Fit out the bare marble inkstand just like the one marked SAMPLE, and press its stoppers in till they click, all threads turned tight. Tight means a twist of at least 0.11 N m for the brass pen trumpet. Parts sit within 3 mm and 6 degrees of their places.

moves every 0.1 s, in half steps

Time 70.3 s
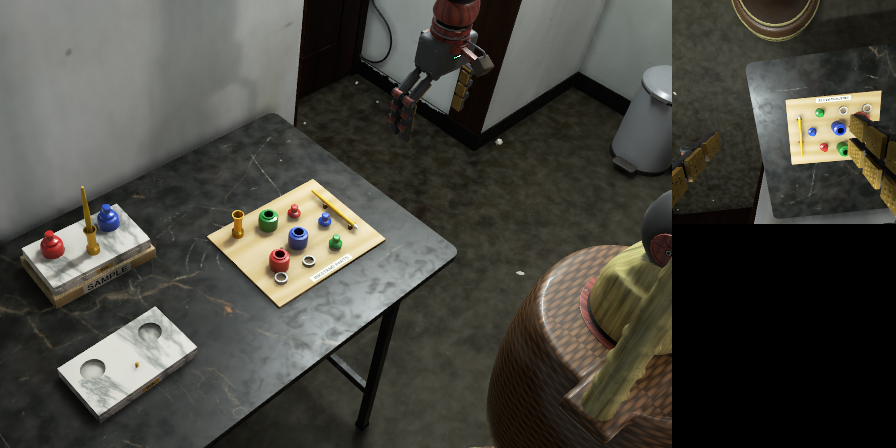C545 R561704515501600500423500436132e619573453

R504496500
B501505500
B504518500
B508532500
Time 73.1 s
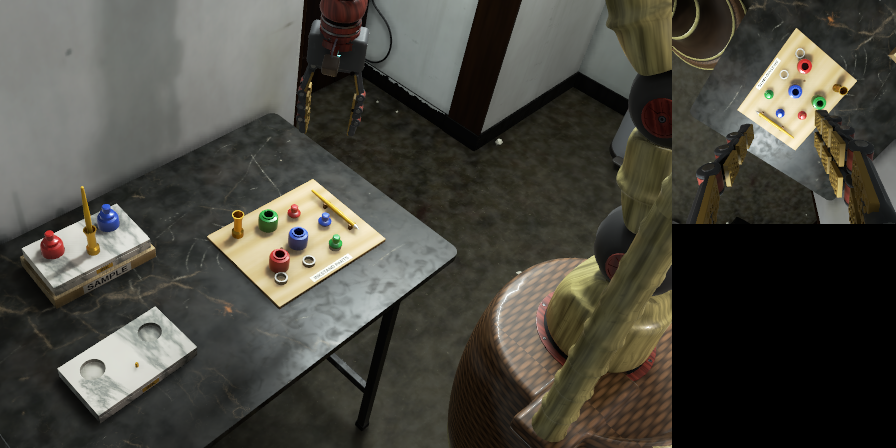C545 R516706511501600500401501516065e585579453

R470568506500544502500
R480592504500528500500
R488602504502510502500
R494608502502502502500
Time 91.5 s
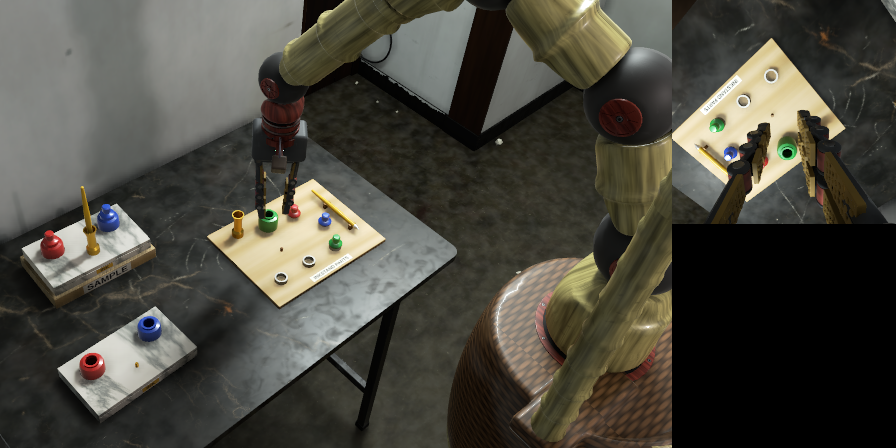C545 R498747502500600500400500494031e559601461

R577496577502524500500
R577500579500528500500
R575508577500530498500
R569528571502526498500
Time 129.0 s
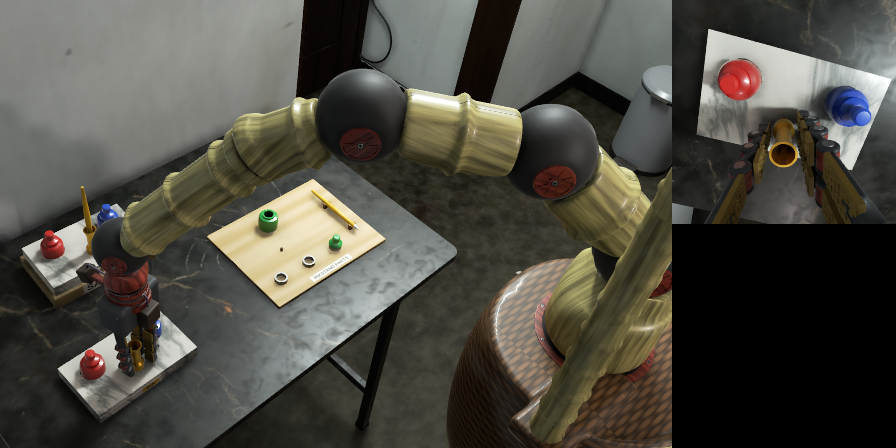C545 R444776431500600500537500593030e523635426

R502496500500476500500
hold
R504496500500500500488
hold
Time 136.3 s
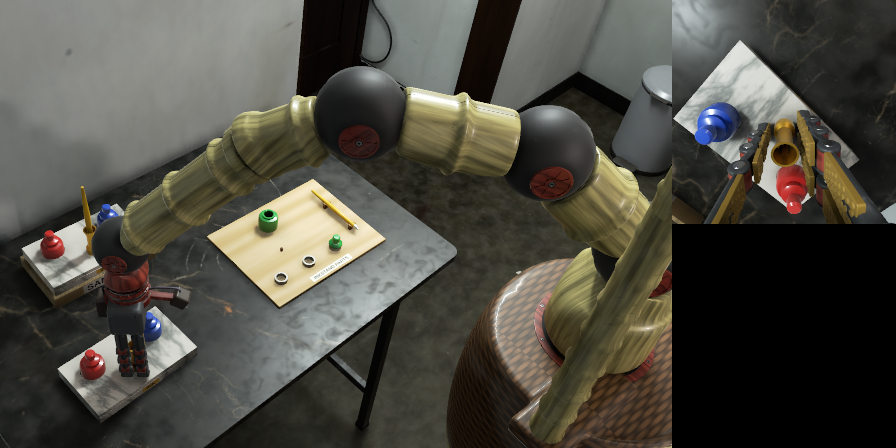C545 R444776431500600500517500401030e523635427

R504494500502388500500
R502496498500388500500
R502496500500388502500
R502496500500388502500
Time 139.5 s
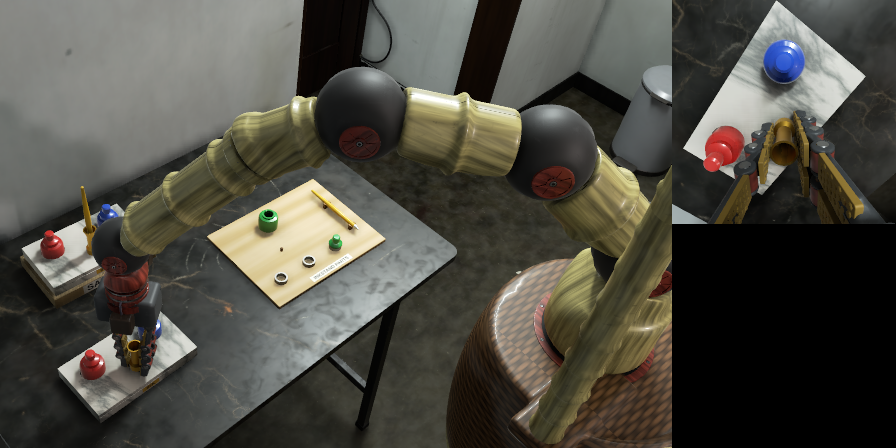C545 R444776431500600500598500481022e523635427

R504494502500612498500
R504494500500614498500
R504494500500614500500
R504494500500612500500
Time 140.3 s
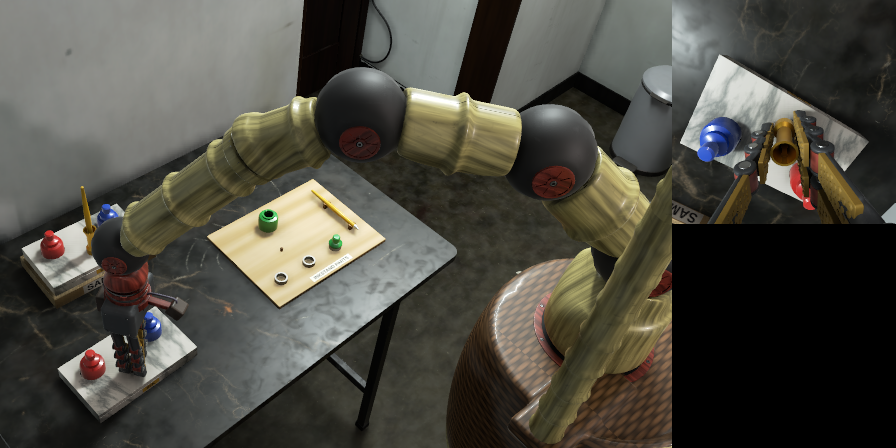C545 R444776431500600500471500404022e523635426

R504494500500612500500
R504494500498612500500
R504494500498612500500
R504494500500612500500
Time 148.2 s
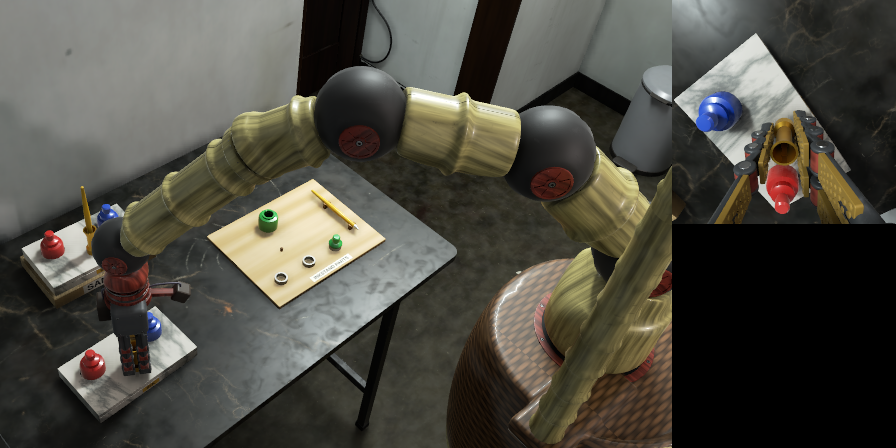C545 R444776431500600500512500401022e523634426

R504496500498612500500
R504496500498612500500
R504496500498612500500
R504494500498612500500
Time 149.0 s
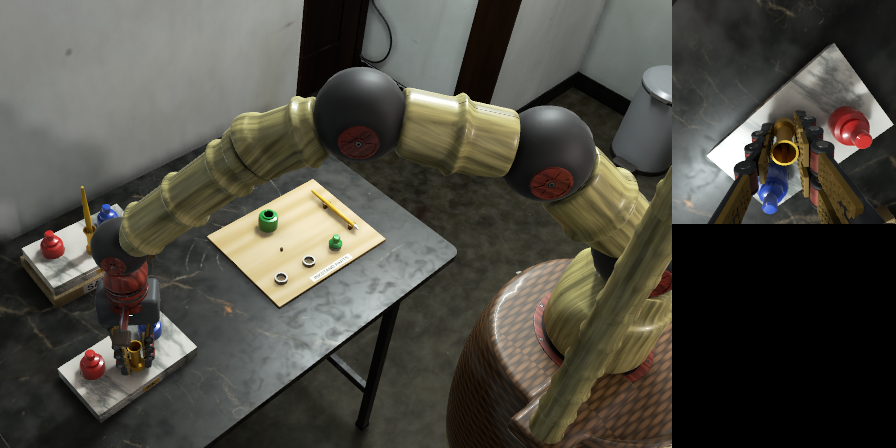C545 R444776431501600500400501498022e523635426

R504494500500612500500
R504494500500612500500
R504494500500612500500
R504494500500612500500
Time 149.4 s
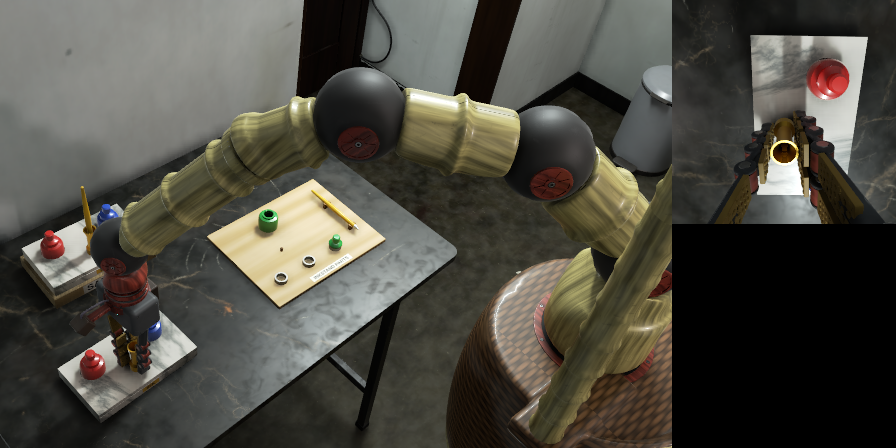C545 R444776431501600500431500573022e523635426

R504494502500612502500
R504494502500586500500
R504494502500542500500
hold
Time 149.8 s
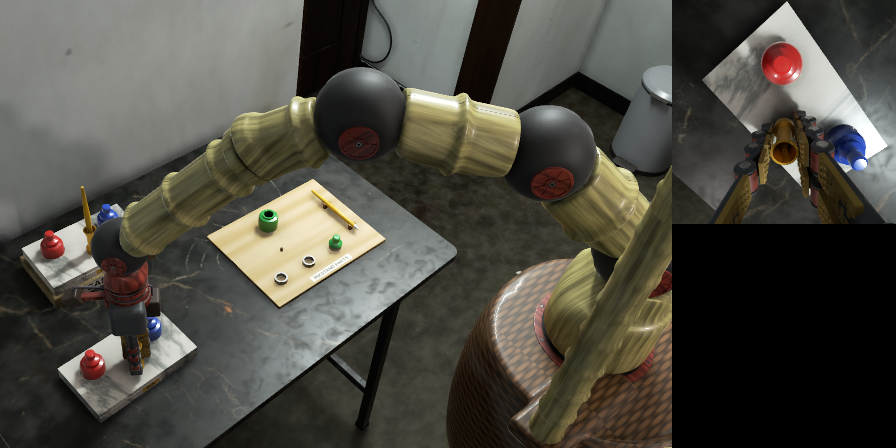C545 R444776431500600500484500599022e523635426

hold
R504494500500500500510
R504494500500500500508
hold
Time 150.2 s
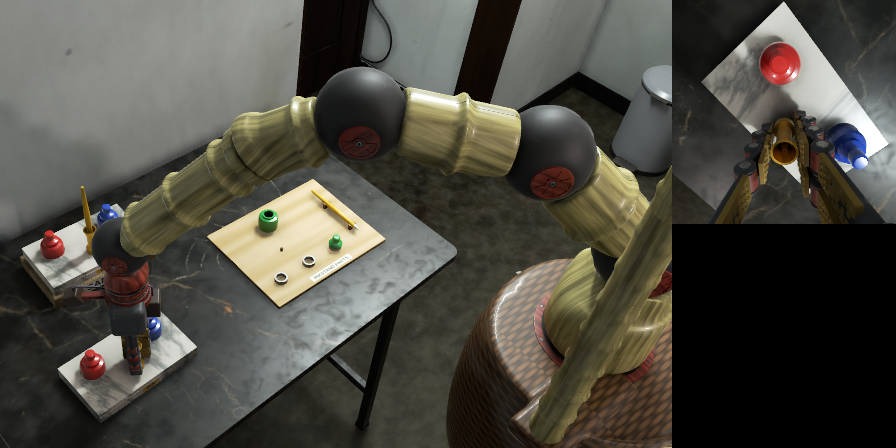C545 R444776431500600500485500599022e523634426

hold
hold
hold
R500496500500492500500
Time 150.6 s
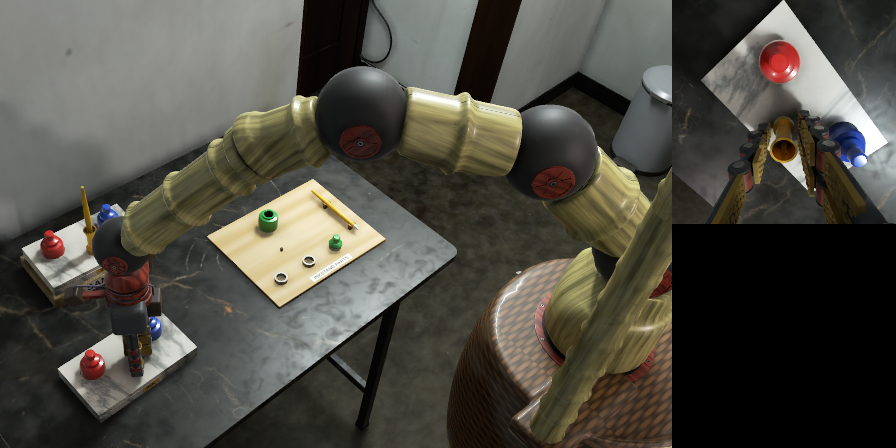C545 R445776431500600500485500599030e523635426

R502496500500458500500
R502496500500420500500
R502496500500402500500
R502494500500400502500
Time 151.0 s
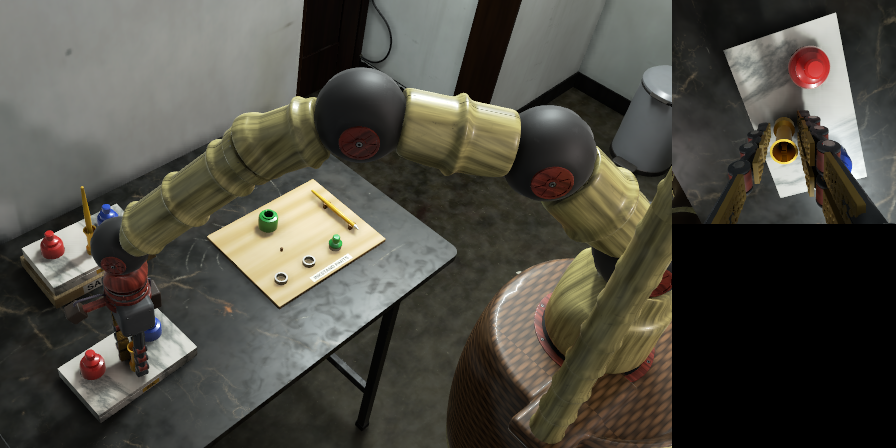C545 R444776431501600500440500580030e523635426

R504494500500400502500
R504496500500398500500
R502496500502398500500
R502496500500400500500
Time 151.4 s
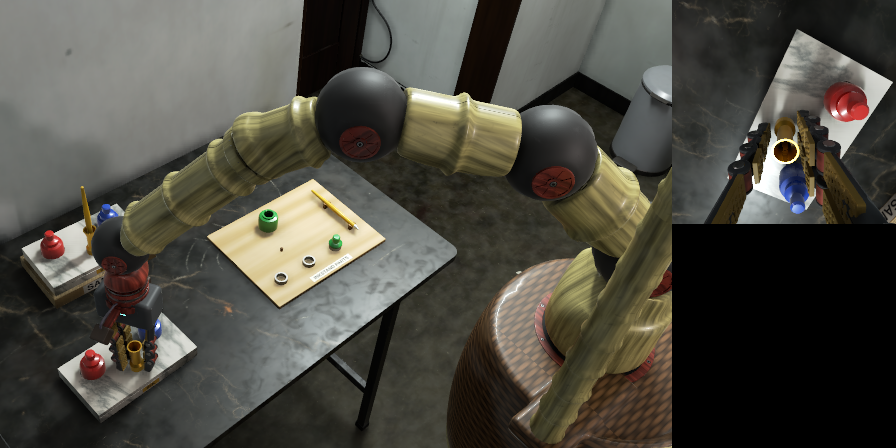C545 R445776431500600500401500517030e523635426

R502496500500400500500
R504496500500400500500
R504496500500398500500
R502494500500406502500
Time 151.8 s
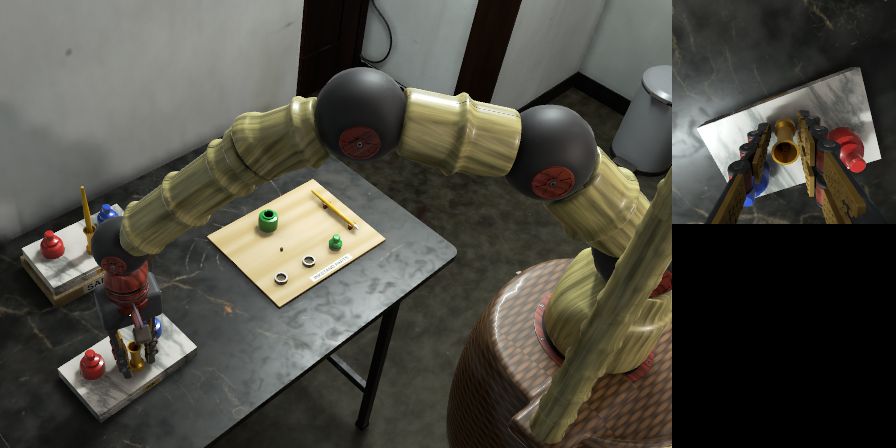C545 R445776431501600500417500445030e523635427

R502496500500442502500
R502496500500478500500
Re488508498
R502496500500502500479
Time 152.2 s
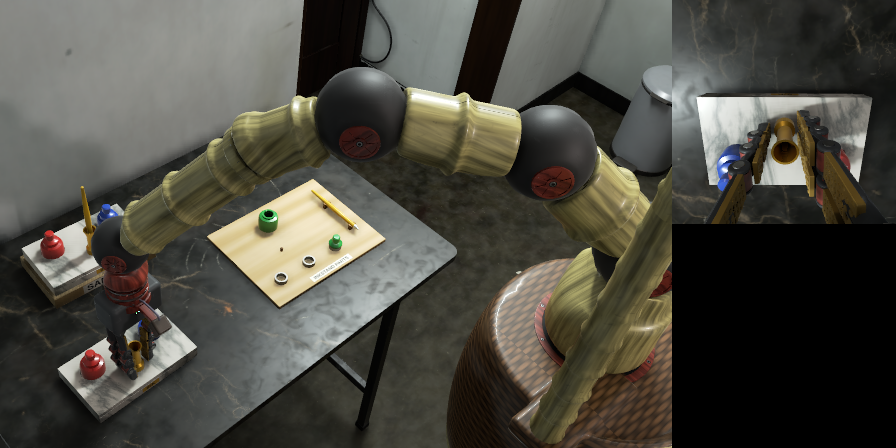C545 R444776431500600500434500425030e523635427

hold
hold
hold
hold
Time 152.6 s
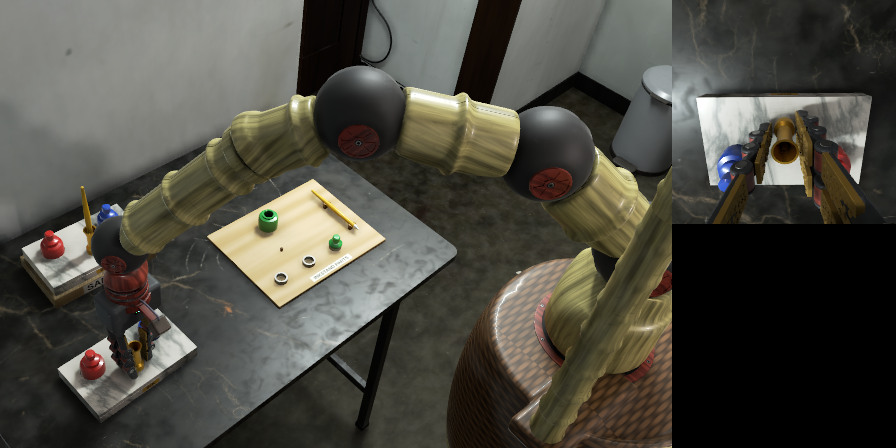C545 R444776431500600500434500425024e523634427

hold
R504496500
hold
R504496500500506500500
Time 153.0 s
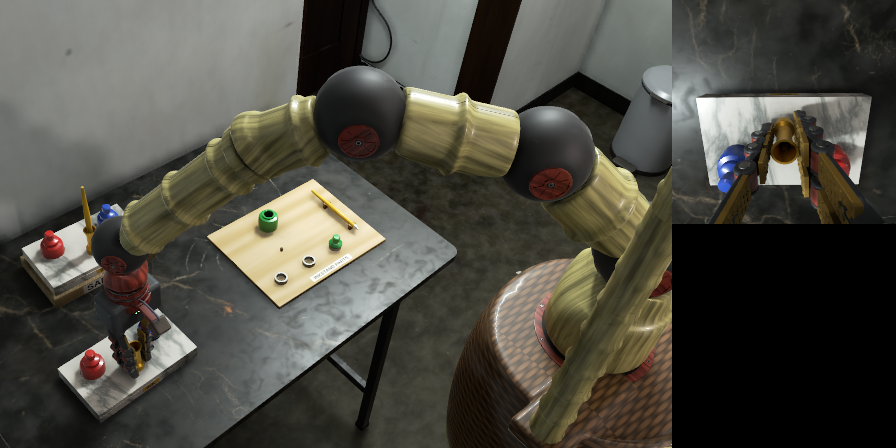C545 R444776431500600500434500425022e523634427

R504496500500538500500
R504496500500574500500
R504496500500592500500
R504496500500594500500
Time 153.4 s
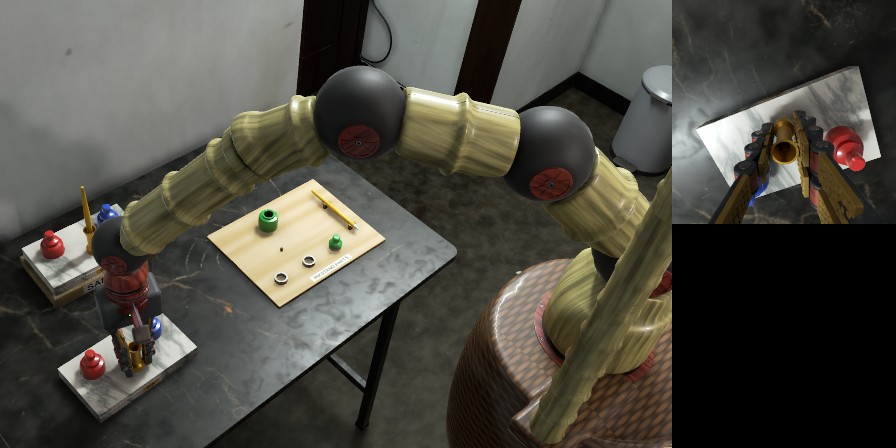C545 R444776431500600500407500462022e523634427

R504496500500594500500
R504496500500594500500
R504496500500594500500
R504496500500596500500
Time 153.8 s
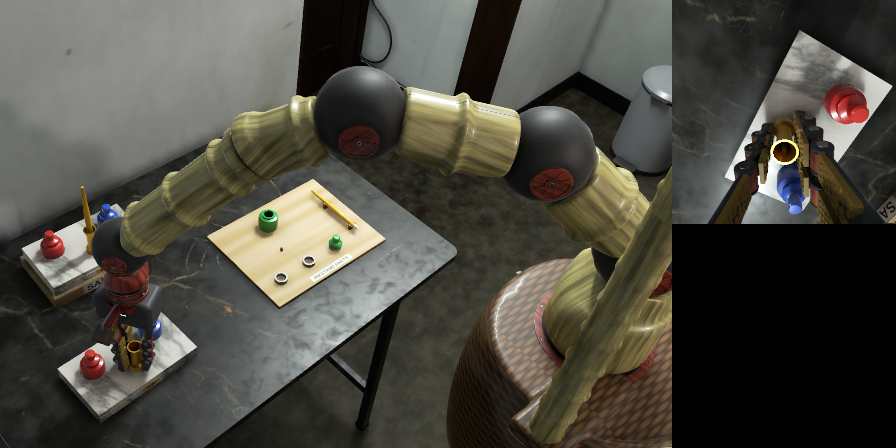C545 R444776431500600500405500531022e523634426

R504496500498596500500
R504496500498594500500
R504496500500594500500
R504496500500590498500
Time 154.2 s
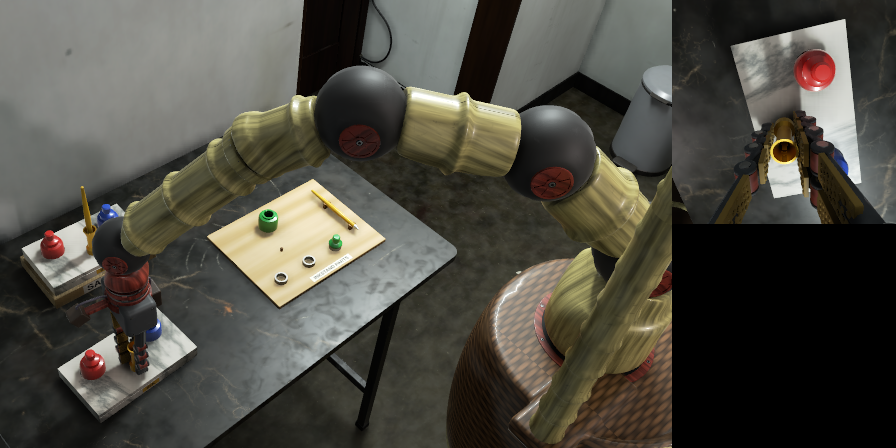C545 R444776431500600500448500585022e523634426

R504496500500568498500
R506496502500542500500
R508496502500524500500
R506496502500514500500
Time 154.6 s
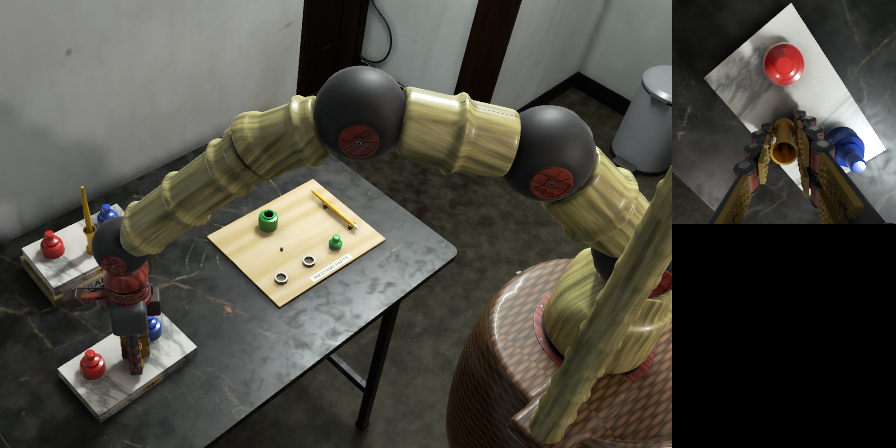C545 R444776431500600500481500598022e523634427

hold
R504496500500504500500
hold
hold
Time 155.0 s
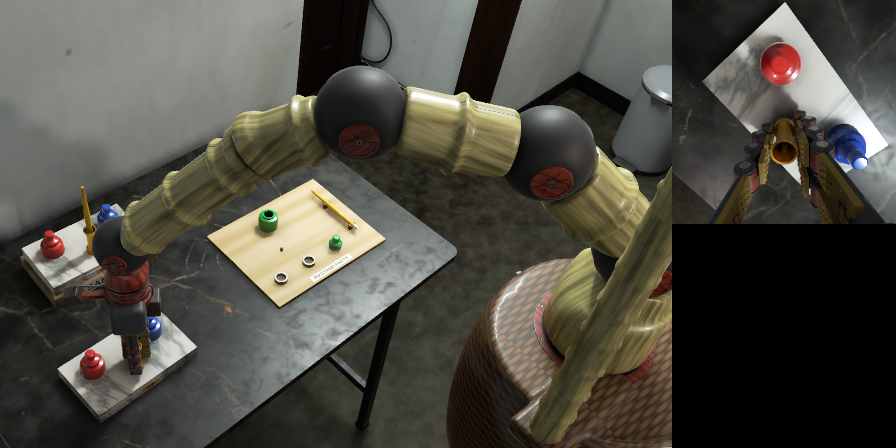C545 R444776431500600500485500599022e523634427

R504496502502500498510
hold
R504496502500500500500
hold
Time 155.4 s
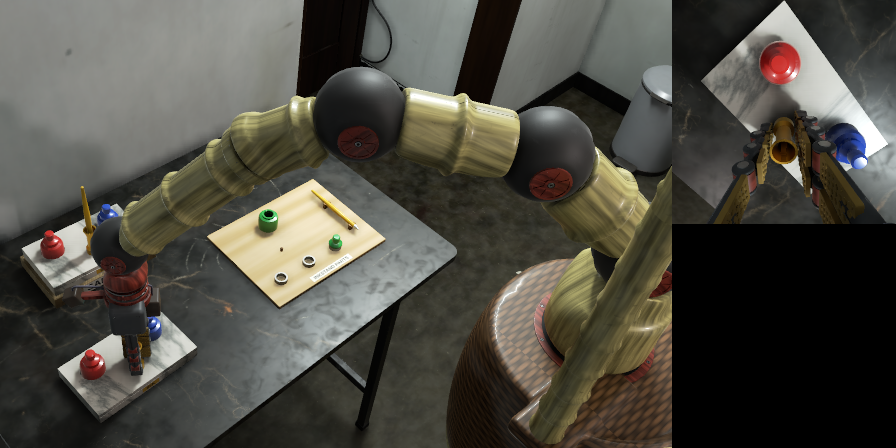C545 R445776431500600500485500599028e523635427

hold
R502494498
R502492498
R502476498
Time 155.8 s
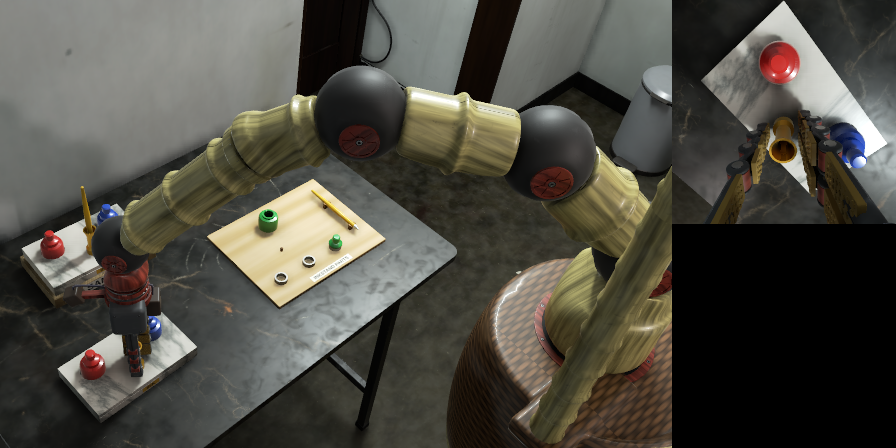C545 R444776431500600500485500599032e523634427

R504454500
R504422500
R506400504
R514390516
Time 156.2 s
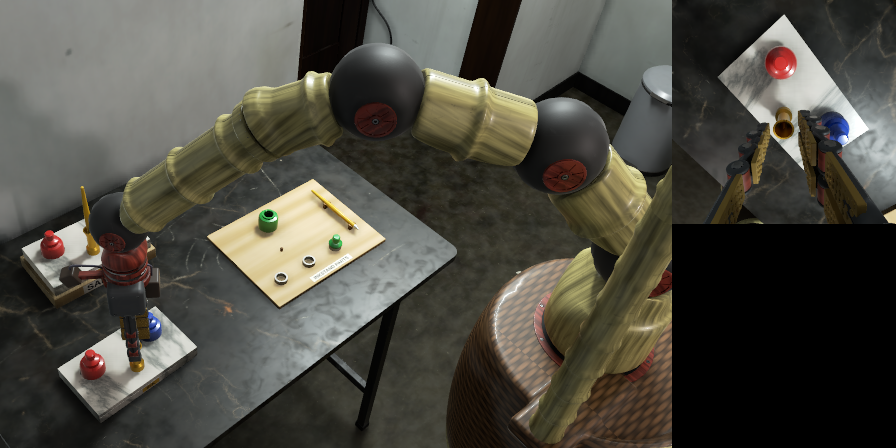C545 R445762431500600500485500599032e527624426

R528396530500502498496
R544416552498512498500
R557440570496522496500
R567466583496526496500
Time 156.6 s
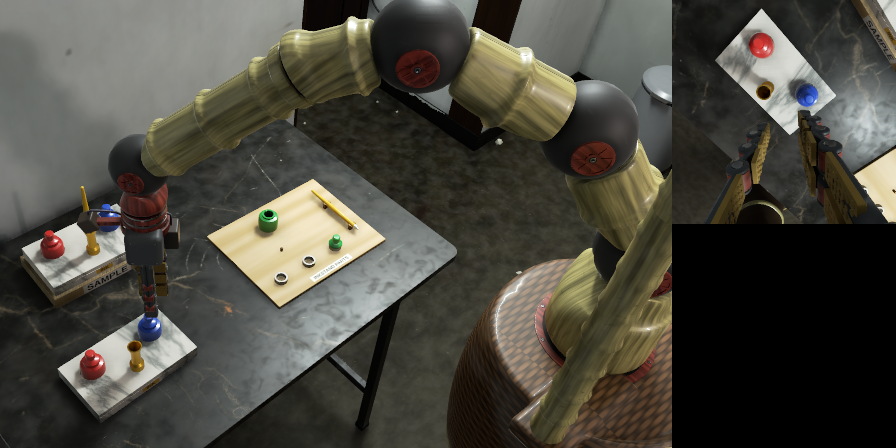C545 R453744441500600498493502600032e537610432

R571484587496524496500
R573494587496524494500
R571496587498524494500
R571496587498522496500
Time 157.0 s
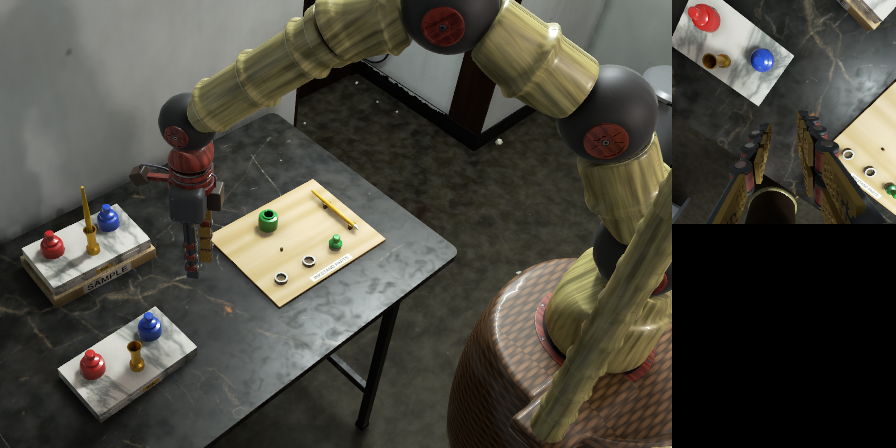C545 R468742460503600495512505599028e545605442

R575496587498522496500
R573496589498522496500
R571496589498522496500
R571498587496522496500
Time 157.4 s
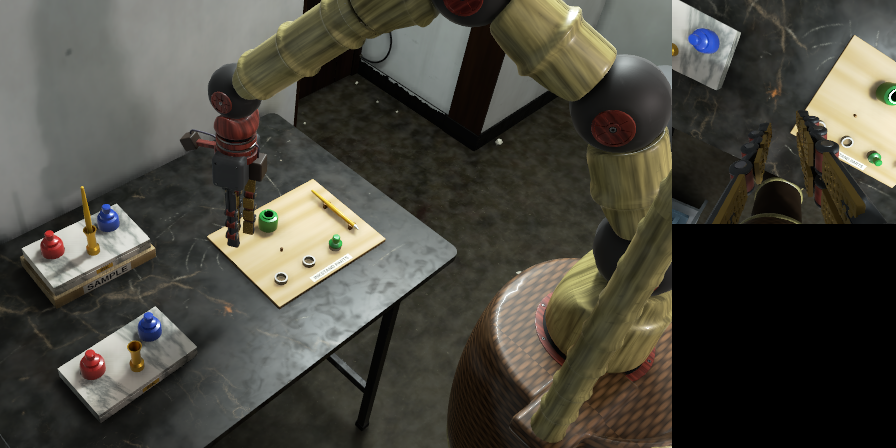C545 R484742479504600492528507596028e552601453

R571496587496522498500
R573496587496522498500
R573496587498522498500
R571498587498522498500
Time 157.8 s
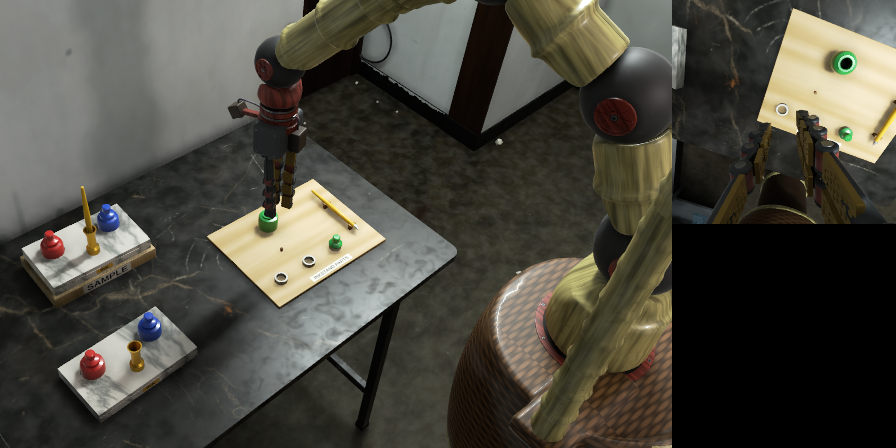C545 R499742498503599488544510589028e560600463

R571496587496522498500
R571496587496522498500
R571498587496524498500
R571508585496528498500
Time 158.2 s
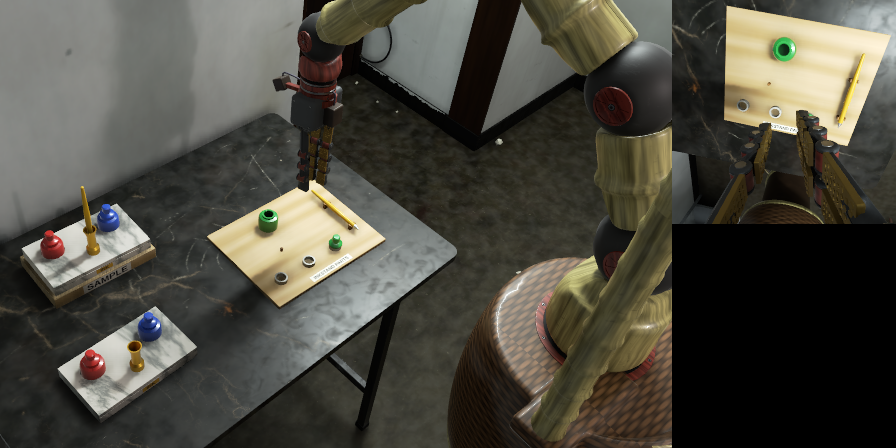C545 R514742517502599483559513580028e568601474

R569520583496530498500
R559546570496522498500
R548570558498512498500
R534590540
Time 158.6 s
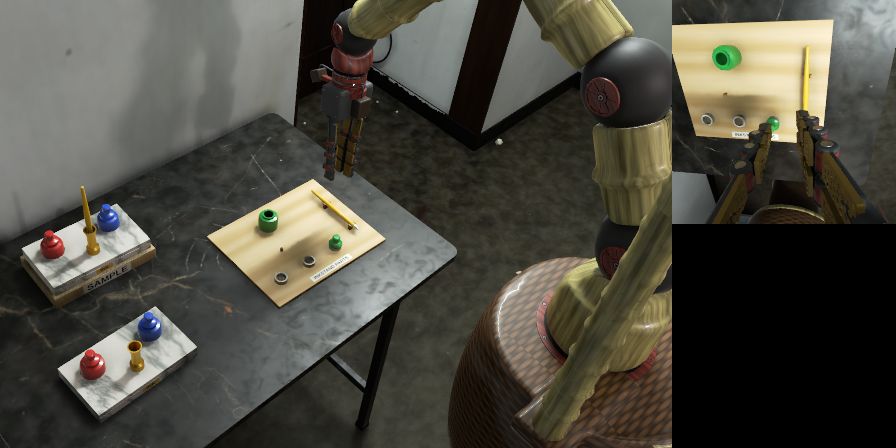C545 R527752532500598479571515569028e572609487

R522596524
R510578508
R504552500
R500524498
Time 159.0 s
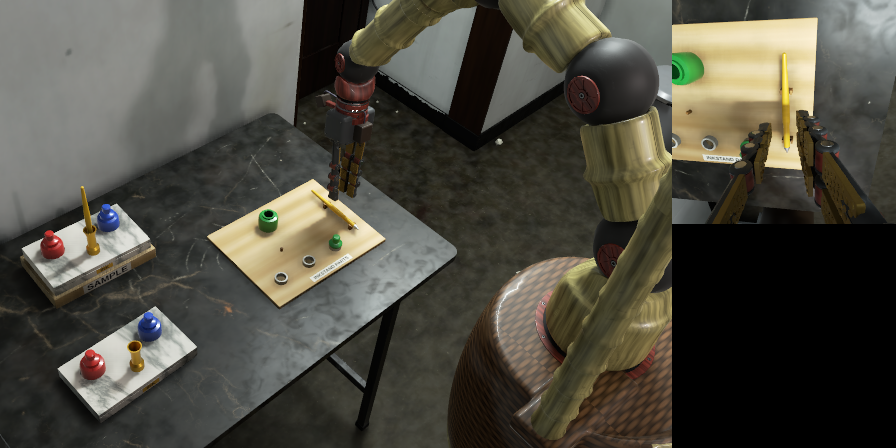C545 R530769536500598479572514568028e570620494

Re490506510
hold
hold
R500508498
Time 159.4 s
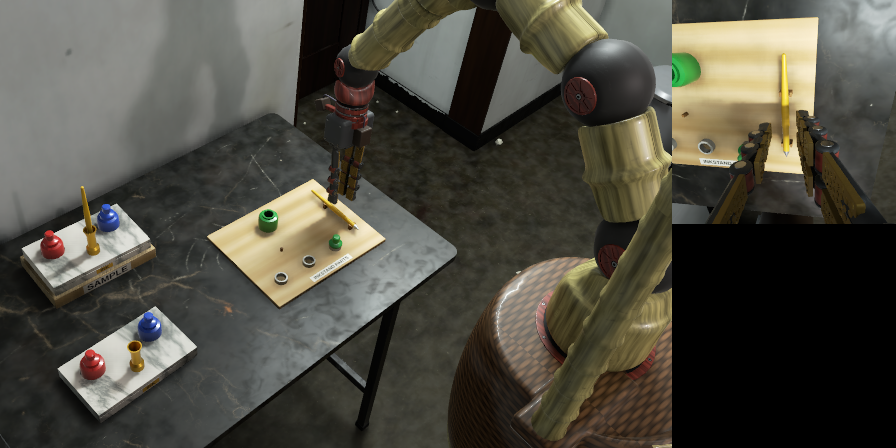C545 R529770536500598480571514569028e569620495

R498520498500502500500
R498528496
R500526498
R500522500
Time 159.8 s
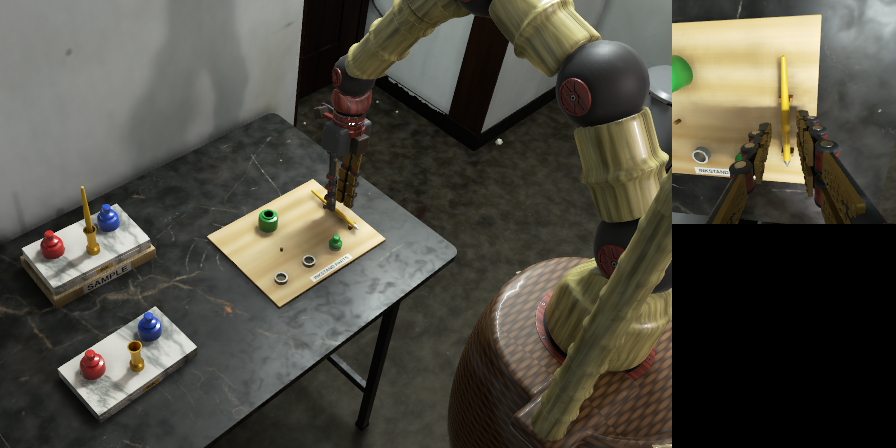C545 R529776535500598480572514568028e568624496

R502518500502500502479
R502510498
R502502498
R502498498500500500500
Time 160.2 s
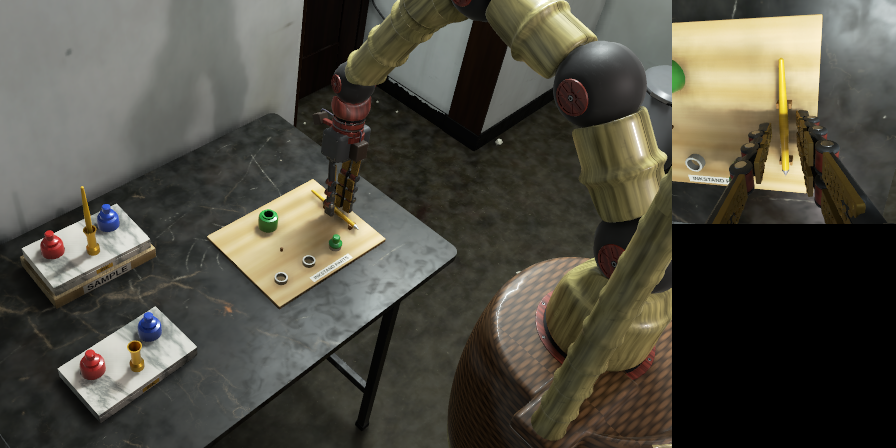C545 R529779535499598481572514568028e567626497

hold
hold
hold
hold
hold
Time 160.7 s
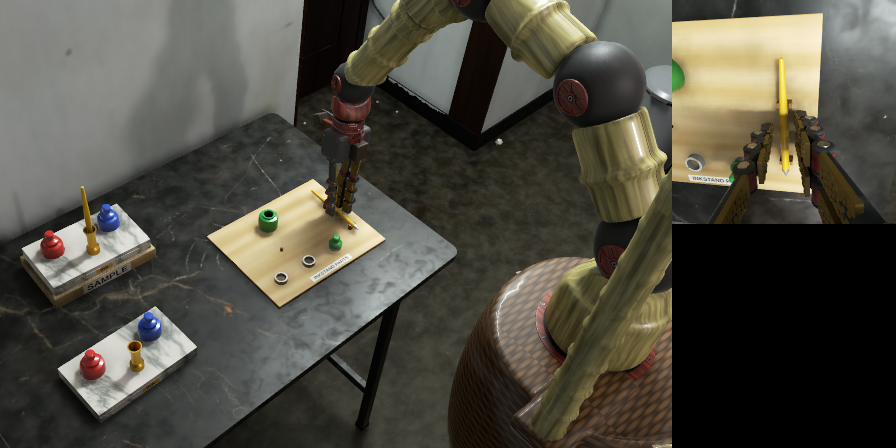C545 R529779535500598480572514568020e567626497

hold
hold
hold
hold
